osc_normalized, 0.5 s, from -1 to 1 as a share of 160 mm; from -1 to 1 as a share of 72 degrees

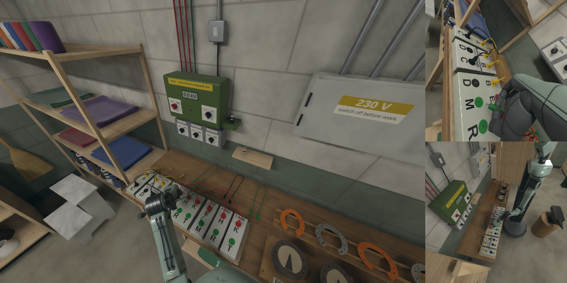R 438 -339 97, -18 -16 -97, 66 -75 0, 0, tips 22 43 127, 25 68 130, 8 52 79, -14 49 70. Base. Head -62 38. Camera 70 -76 839, 37 -70 -62, -88 -47 0

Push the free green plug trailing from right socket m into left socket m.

[0.067, 0.004, 0.444, -0.250, 0.185, 0.096, 1.00, 0.000, 0.000, 0.000, 0.000, 0.000, 0.000, 0.000, 0.006, -0.010, 0.000, 0.014, -0.009, 0.000, 0.000, 0.000, 0.000, 0.000]
